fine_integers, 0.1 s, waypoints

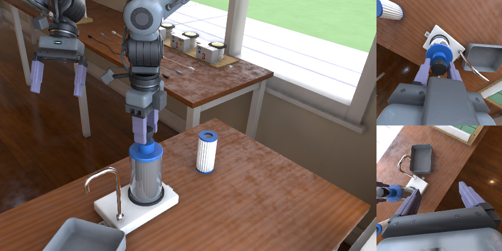R 336 -256 1099, 58 -2 -82, -4 -100 0, 94. L 383 -33 1027, 0 1 -100, 94 -33 0, 45. Base. Camera 1053 73 1470, -85 -1 -53, -5 100 6
33611,-25584,109914,29867,-552,9463,9400,38312,-3311,102669,-25594,-18146,-58,4509,0,0,0

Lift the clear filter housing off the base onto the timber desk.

33664,-25515,109881,29876,-329,9425,9400,38335,-3341,102668,-25547,-18215,-58,509,29,-7,4
